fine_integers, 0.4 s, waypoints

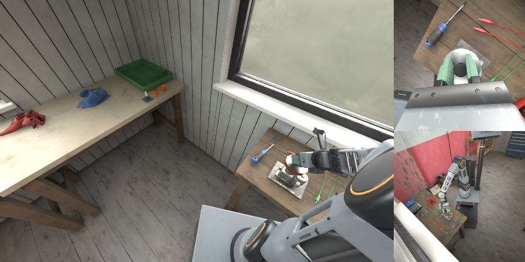R 402 -160 952, 51 14 -85, 27 -96 0, 27. Base. Head 12 49. Camera 16 183 1476, 64 14 -75, 21 -98 0
40175,-15961,95159,-29257,-3981,-8304,2663,0,0,0,2093,8551

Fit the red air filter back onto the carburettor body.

40143,-15957,94140,-29257,-3980,-8300,32,0,0,0,2083,8552
